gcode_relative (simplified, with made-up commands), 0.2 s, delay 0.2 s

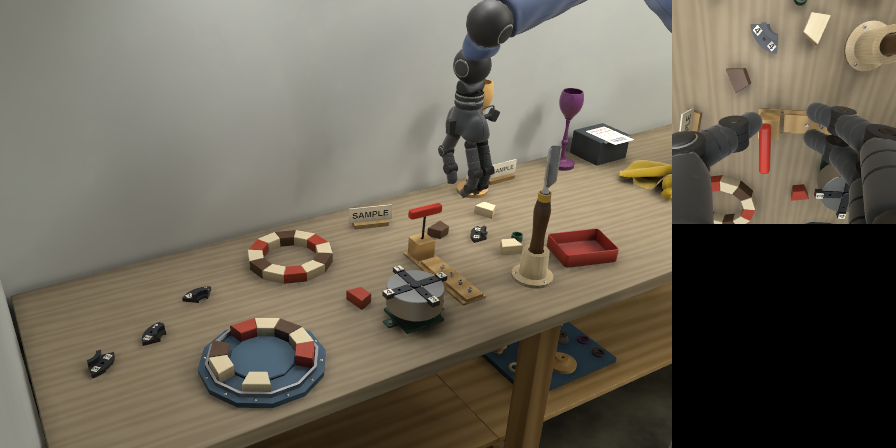R 671 -296 1009, 0 0 -100, -78 63 0, 44, tips 0 -34 177, 15 32 178, -15 32 178. Base. Camera 359 1131 1717, 34 -80 -49, -92 -39 0

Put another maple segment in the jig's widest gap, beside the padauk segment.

G91 G1 X-35.1 Y-16.8 Z-25.2 A0.6 B-0.1 C-4.3 S44.1
